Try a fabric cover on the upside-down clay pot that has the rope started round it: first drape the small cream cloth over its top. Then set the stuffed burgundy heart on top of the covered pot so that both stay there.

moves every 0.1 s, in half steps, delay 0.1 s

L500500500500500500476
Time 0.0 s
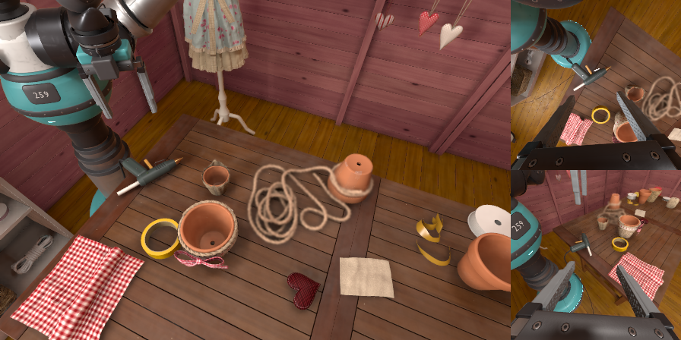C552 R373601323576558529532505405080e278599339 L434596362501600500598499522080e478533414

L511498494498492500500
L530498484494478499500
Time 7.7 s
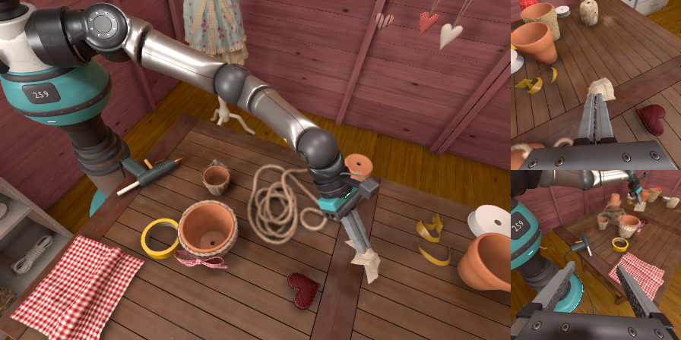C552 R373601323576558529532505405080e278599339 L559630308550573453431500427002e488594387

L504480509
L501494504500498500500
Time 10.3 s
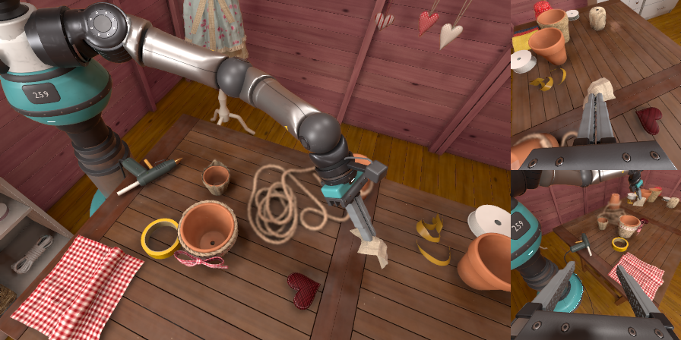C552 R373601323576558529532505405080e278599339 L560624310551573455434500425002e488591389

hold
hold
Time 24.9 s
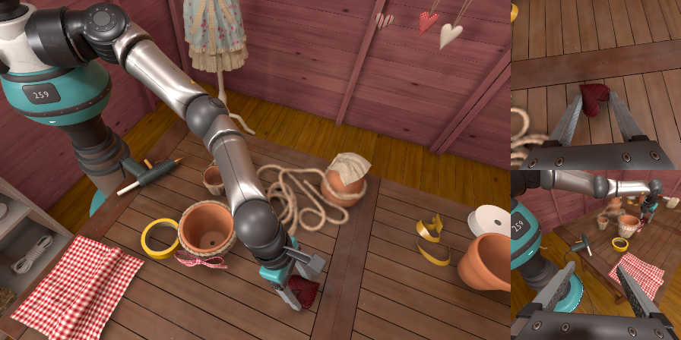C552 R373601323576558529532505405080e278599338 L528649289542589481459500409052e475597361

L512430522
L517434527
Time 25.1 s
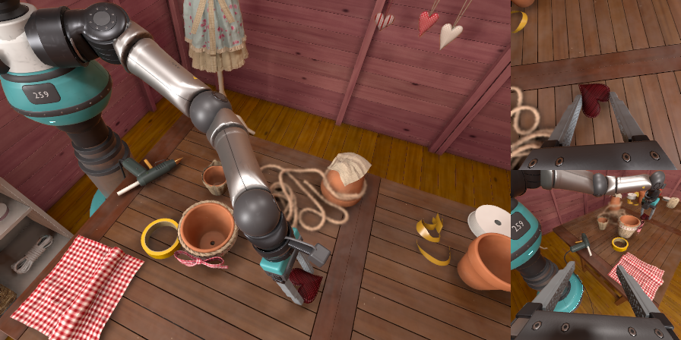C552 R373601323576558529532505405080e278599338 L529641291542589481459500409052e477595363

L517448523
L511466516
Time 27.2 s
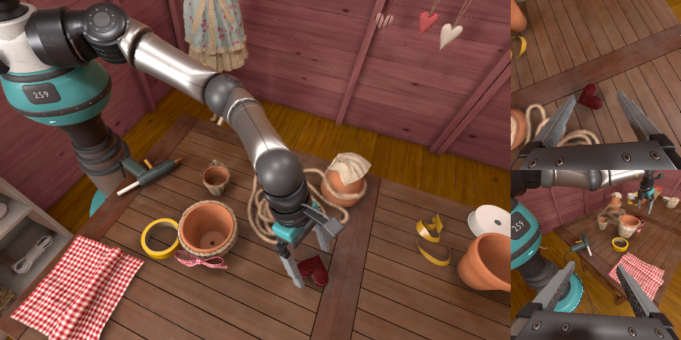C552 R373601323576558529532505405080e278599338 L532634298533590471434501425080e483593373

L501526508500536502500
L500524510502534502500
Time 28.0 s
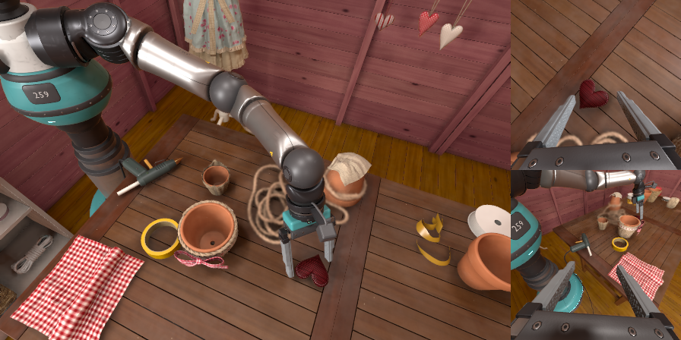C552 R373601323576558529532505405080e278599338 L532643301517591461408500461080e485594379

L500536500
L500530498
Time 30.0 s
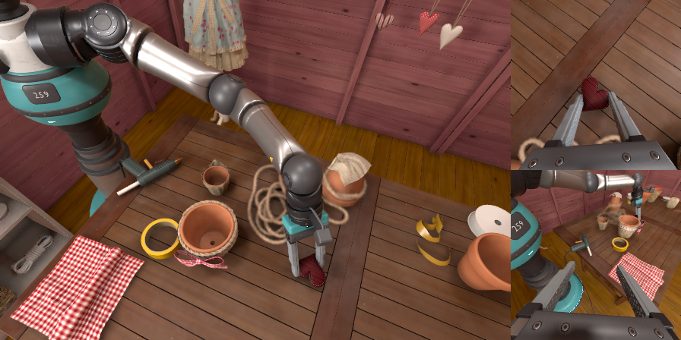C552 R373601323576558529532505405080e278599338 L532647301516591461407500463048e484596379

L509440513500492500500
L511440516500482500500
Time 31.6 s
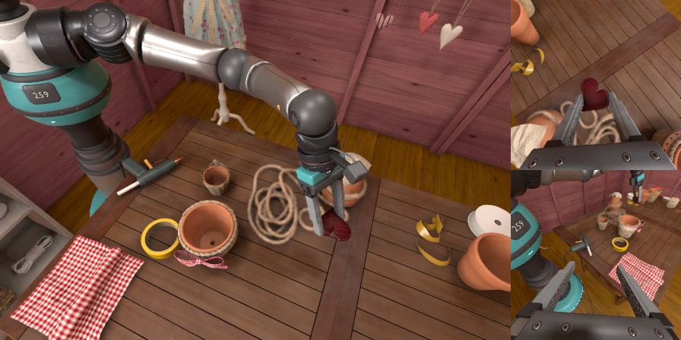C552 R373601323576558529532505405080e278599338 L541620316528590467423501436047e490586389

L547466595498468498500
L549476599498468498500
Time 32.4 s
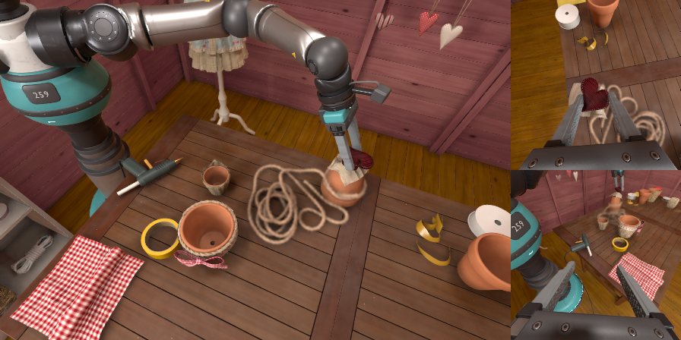C552 R373601323576558529532505406080e278599338 L558614352543588478454500411047e490569416

L504532511
L501532506
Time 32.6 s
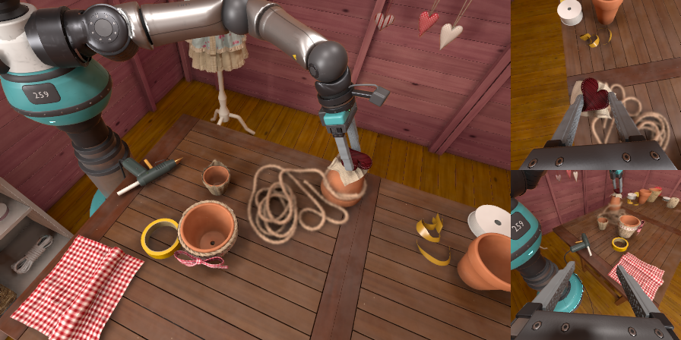C552 R373601323576558529532505406080e278599338 L558618353543588478455500411047e490568418

L500528502
L500516500
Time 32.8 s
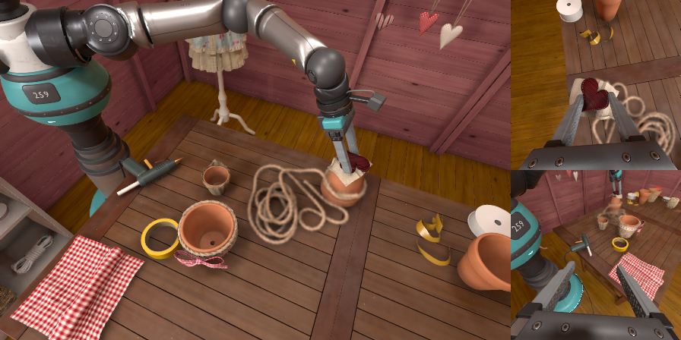C552 R373601323576558529532505405080e278599338 L559621354543588478455500411047e490568418

hold
hold
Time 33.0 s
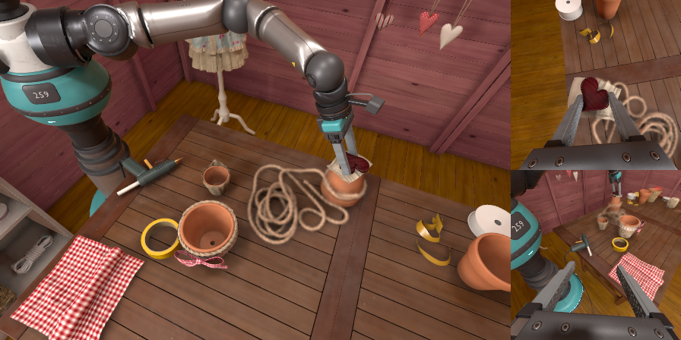C552 R373601323576558529532505405080e278599338 L559622354543588478455500411047e490568418

hold
L500500500500500500533
hold
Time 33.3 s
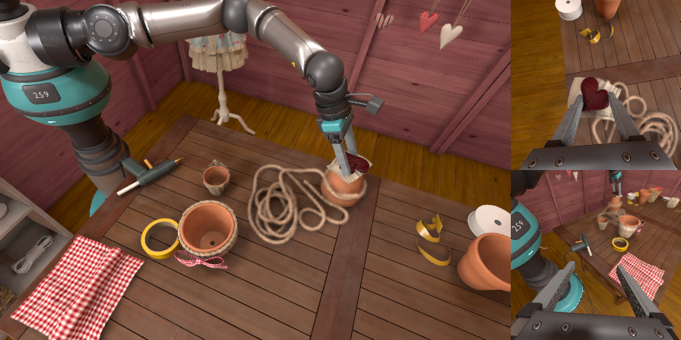C552 R373601323576558529532505405080e278599338 L559622354543588478455500411047e490568418

hold
hold
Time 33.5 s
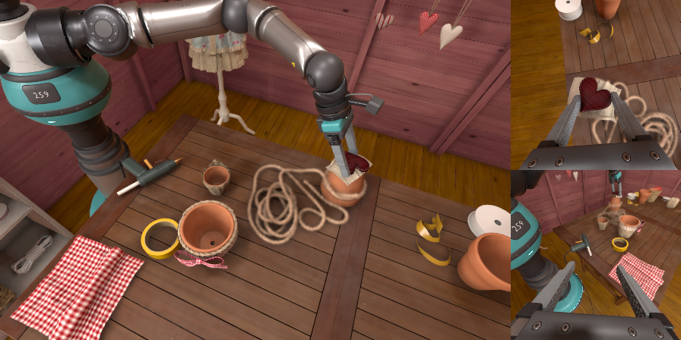C552 R373601323576558529532505405080e278599338 L559622354543588478455500411063e490568418

hold
hold
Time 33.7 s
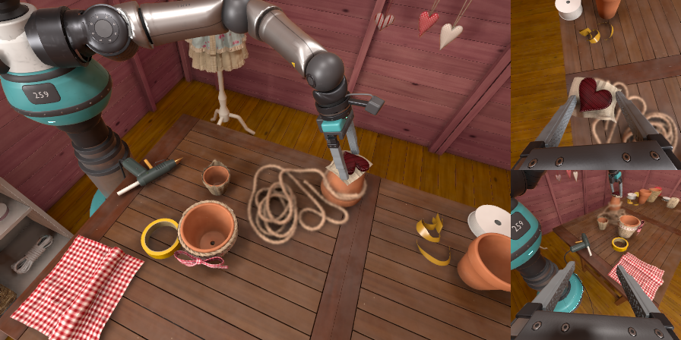C552 R373601323576558529532505405080e278599338 L559622354543588478455500411076e490568418

L498490500
L494476503
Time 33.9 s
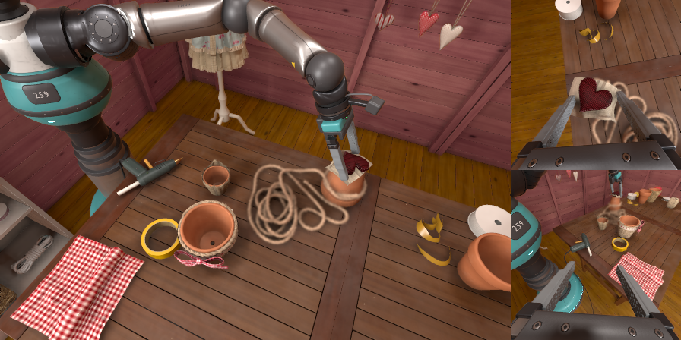C552 R373601323576558529532505405080e278599338 L559622354543588478455500411080e490568418

L487460509
L478448512
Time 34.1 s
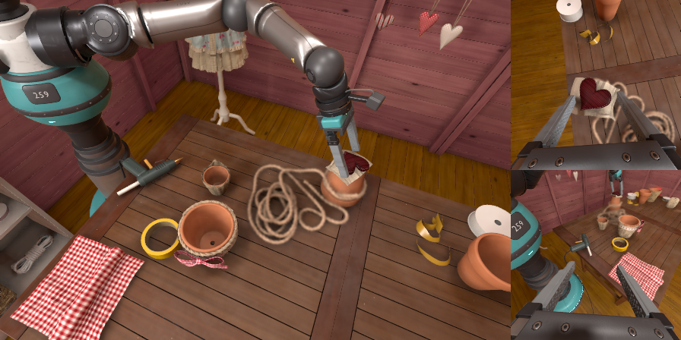C552 R373601323576558529532505405080e278599338 L558620354543588478455500411080e490567419

L468438516
L458434524
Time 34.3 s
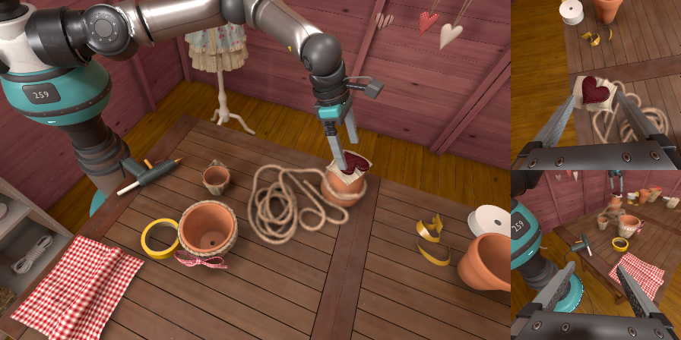C552 R373601323576558529532505405080e278599338 L555613356543588478454500411080e489564421

L458442524
L469458518
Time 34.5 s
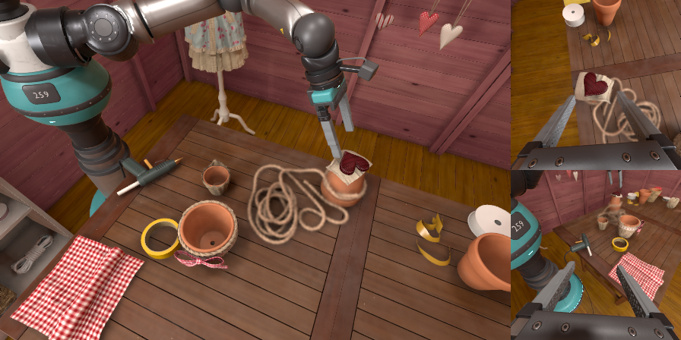C552 R373601323576558529532505406080e278599338 L550605358544587478454500411080e486559425

L481478510
L493492503
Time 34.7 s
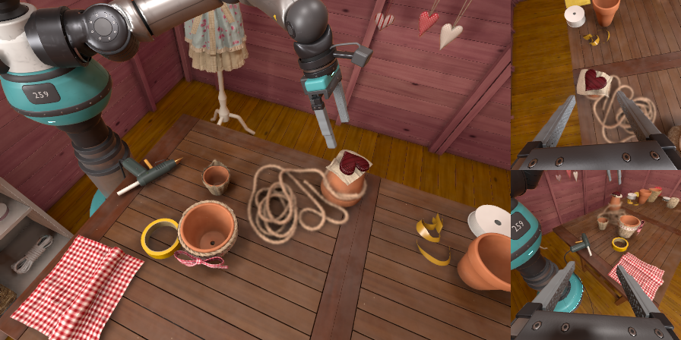C552 R373601323576558529532505406080e278599338 L547601360543587478454500411080e484556428

hold
hold
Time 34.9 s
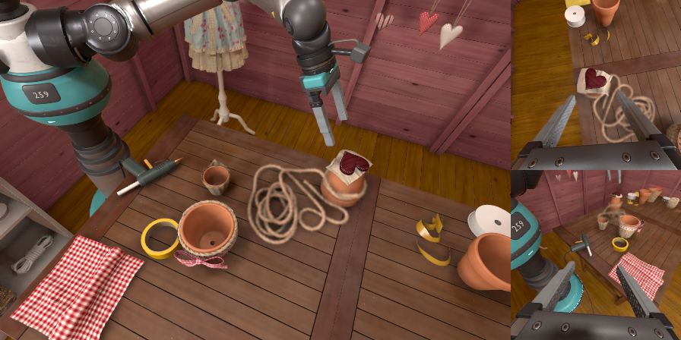C552 R373601323576558529532505406080e278599338 L546601360543587478454500411080e484555429

hold
hold
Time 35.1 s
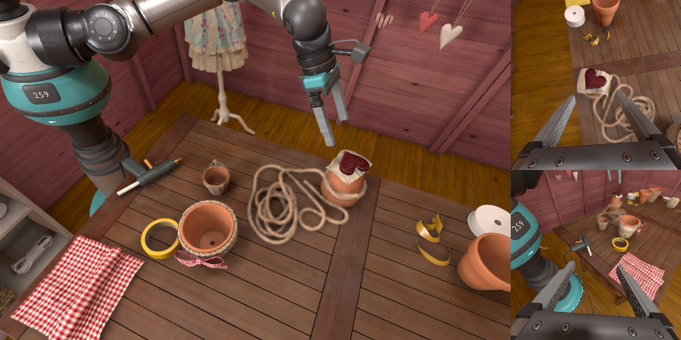C552 R373601323576558529532505405080e278599338 L546601360543588478454500411080e484555429

hold
hold
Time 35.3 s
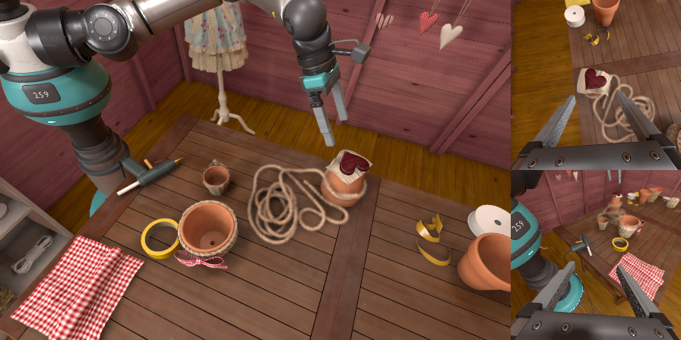C552 R373601323576558529532505405080e278599338 L546601360543588478454500411080e484555429

hold
hold
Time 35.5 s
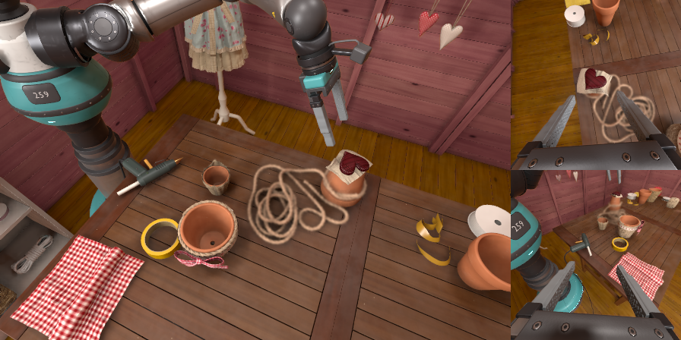C552 R373601323576558529532505405080e278599338 L546601360543588478454500411080e484555429

hold
hold
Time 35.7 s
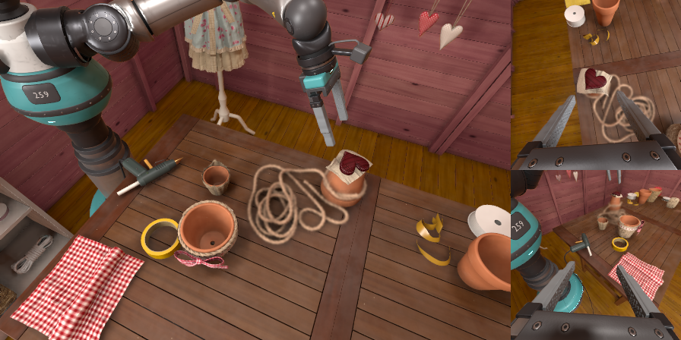C552 R373601323576558529532505405080e278599338 L546601360543588478454500411080e484555429

done
